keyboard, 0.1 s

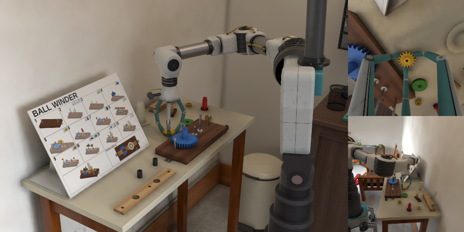R -11 856 1666, 0 100 0, 6 0 100, 43, tips 0 -26 199, 26 14 199, -25 14 199. Base. Camera 869, 0 43 90, 100 -1 0

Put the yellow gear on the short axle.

> r2 x15 index -1 0 0
